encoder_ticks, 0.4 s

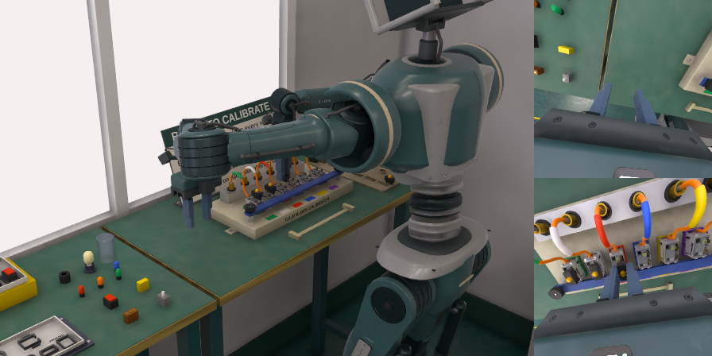R joints 69 15 -80 91 -111 95 -106, 438 -5 93, 1 0 -100, 0 -100 0, 14. L joints 110 78 -123 119 -93 76 -139, 365 358 126, 0 0 -100, 2 -100 0, 40. Torso joints 481. Base. Camera -692 1211 849, 64 -65 -42, -71 -70 0
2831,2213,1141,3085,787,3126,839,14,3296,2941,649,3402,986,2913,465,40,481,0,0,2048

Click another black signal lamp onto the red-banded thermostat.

2823,2213,1133,3079,778,3114,835,0,3296,2941,649,3402,986,2913,465,40,481,0,0,2048
